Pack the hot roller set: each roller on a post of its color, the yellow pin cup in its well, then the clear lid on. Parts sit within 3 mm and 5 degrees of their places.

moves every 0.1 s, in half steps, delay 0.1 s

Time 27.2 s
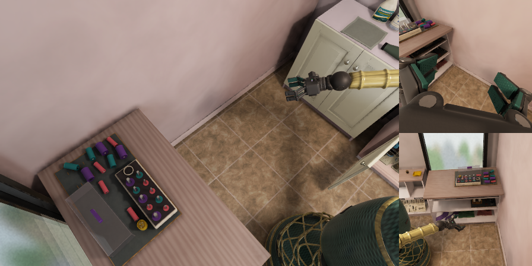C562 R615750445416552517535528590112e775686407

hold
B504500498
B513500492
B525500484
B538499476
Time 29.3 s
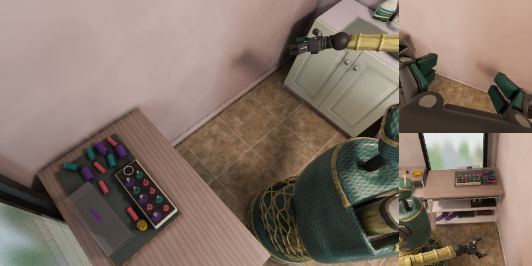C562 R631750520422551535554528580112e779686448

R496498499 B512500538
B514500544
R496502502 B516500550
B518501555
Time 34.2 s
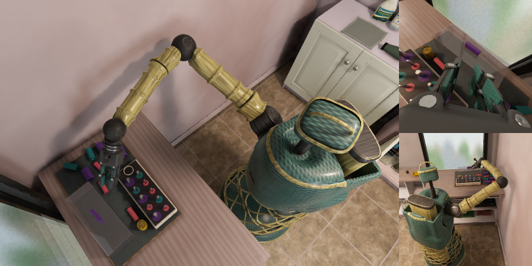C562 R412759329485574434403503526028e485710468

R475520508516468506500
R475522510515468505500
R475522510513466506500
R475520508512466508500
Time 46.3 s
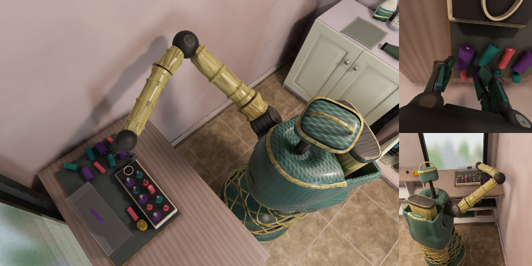C562 R411781377464589526417482448055e489698463

R503510497
R503522497
R501536498
R501544498
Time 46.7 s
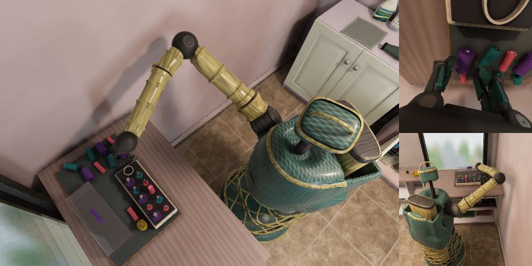C562 R412786377464589526417482448055e488699462

R501540498499500502500
R500528500
R500512500
hold
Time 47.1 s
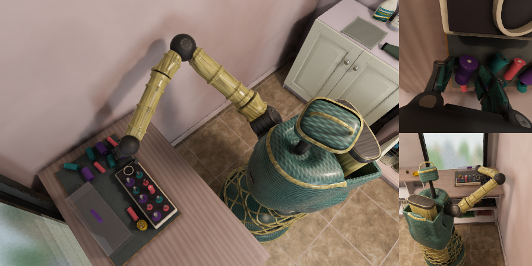C562 R412792377463589526417481448055e486701462

R501500498
R501500498500500500474
hold
R500500500
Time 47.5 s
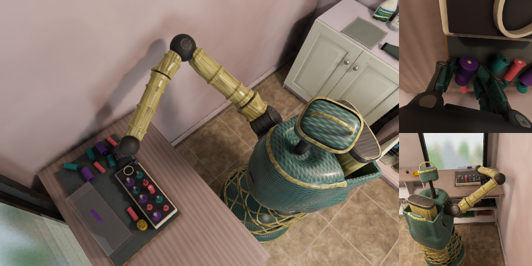C562 R412792377463589526417481448037e486701462

hold
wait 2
R503492497498500499490
R505480494497502500500
R511464483490508502500
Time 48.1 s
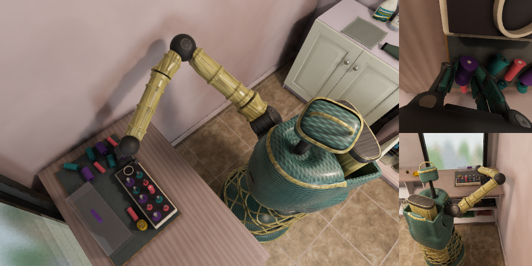C562 R412791376464590525417481448037e487701462

R519450472483512504500
R528440461476516503500
R532434454472520505500
R534430450469520505500e520490517
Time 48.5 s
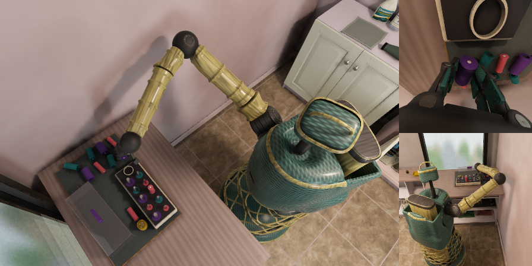C562 R417780370463592516413472460037e491697465

R533428449469520505500e518490518
R533434452469522505500e517488514
R534440450469522505500
R534452450469520505500
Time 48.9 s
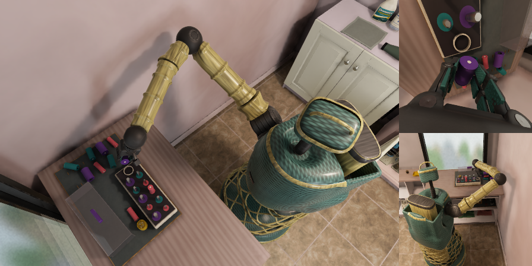C562 R424765359461592501409461483037e494694468

R533464452469520505500
R533480452469520505500
R532490451471520507500
R534498450469520505500
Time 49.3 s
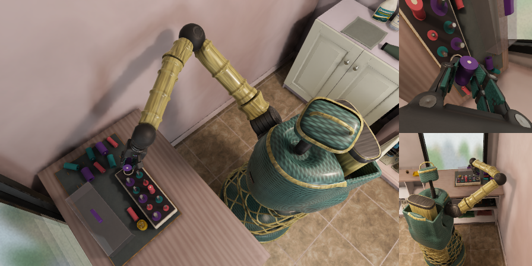C562 R433759347455588485411456510037e496693469

R533500452469520505500
R532500454469520505500
R533498452469520505500
R534498450469520505500e495500490
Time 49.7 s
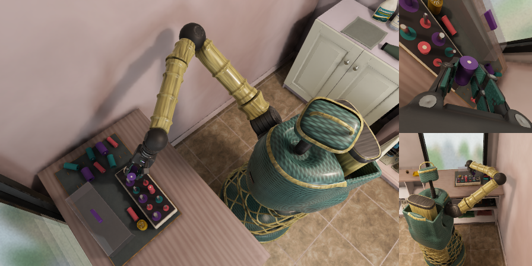C562 R439759338449582474415457531037e496692468

R534498450471520507500e490500487
R533500452469522505500
R533498452469520505500
R533498452471520507500
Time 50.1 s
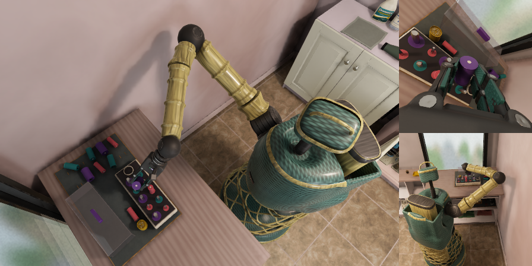C562 R447758328441573465423464553037e494691463

R533498452468520507500
R533500452468522507500
R533500452469522505500
R532498451469520505500
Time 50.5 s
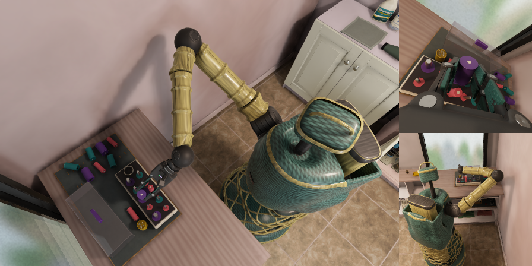C562 R454758317432561460435475572037e490691455

R533500452471520507500e467510446
R532502454471520507500
R532508454471520507500
R527516462475516505500
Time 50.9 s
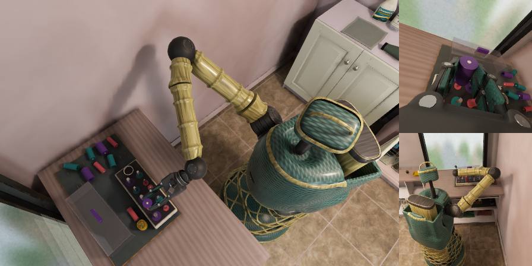C562 R462759306422548458449493586037e483693441

R521526473482512503500
R510526485490508502500
R502522494
R501512498
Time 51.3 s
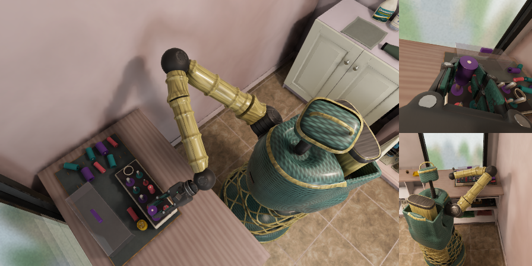C562 R465763302419543459455500589037e479696432

hold
hold
R500498500
hold
hold
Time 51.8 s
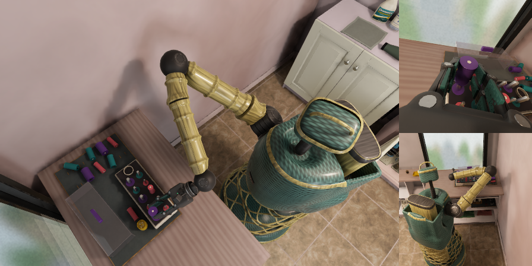C562 R465764302419543459455500589037e478696432

R502502501499500502500
R502504501497500503500
R502510501
R500516500
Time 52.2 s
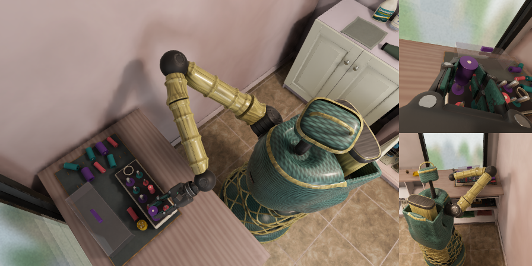C562 R465766302419541459455500589037e478697432

R500522500
R500530500
R501538498
R501540498
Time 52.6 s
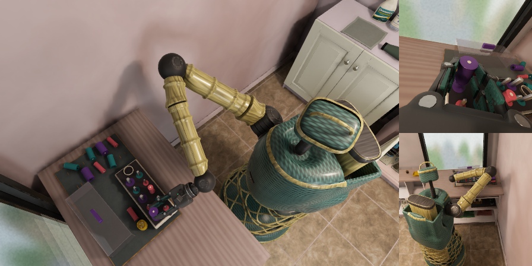C562 R465773302419541459455500589037e475700430

R500532500
R502526501
R500516500
R500510500
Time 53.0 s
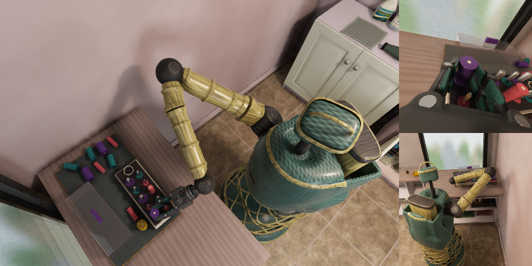C562 R465778302419541459455500589037e473704428

hold
hold
R501500498500500500517
hold
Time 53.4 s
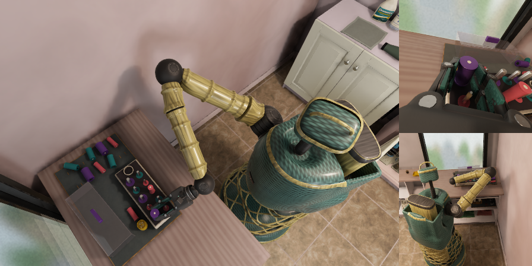C562 R465778302419541459455500589039e473704428

hold
hold
R500498500
R500490500
R500478500
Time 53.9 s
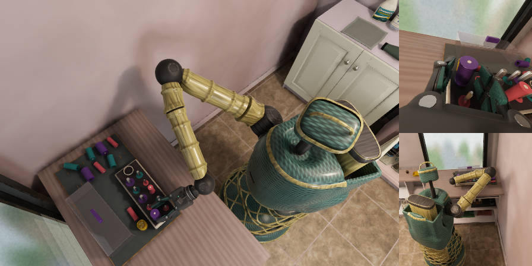C562 R465778302419541459455500589054e473704428

R500462500
R500450500
R499446502
R493448505500504497500
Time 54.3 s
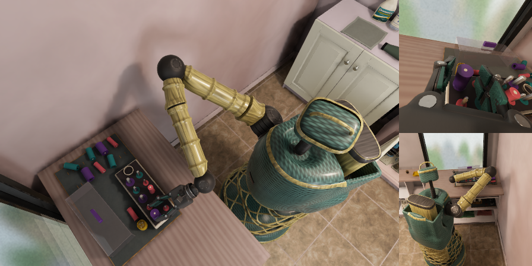C562 R465769303419541459455500589054e477698432

R476462516498510493500
R457474529499518489500
R440488543499524483500
R430496551498528480481
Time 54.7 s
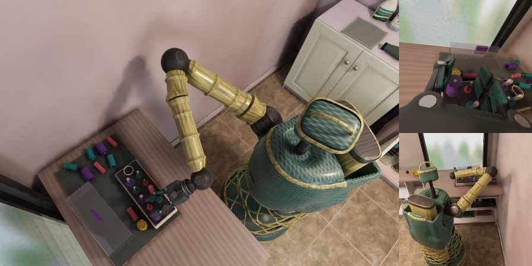C562 R458762307418546467464503593054e480696438

R425500554497532479500
R425502554497532479500
R426502553497532479500
R428500554498532480500
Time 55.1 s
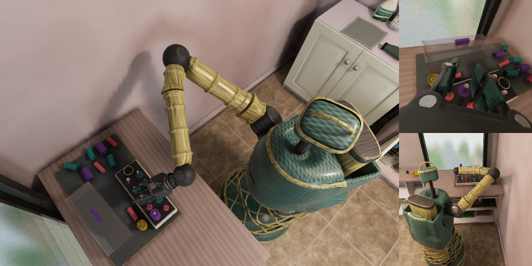C562 R439762320422561487491510599035e480699444

R426500553498532480500
R426500553497532479500
R428502554497532479500
R428502554498530480500
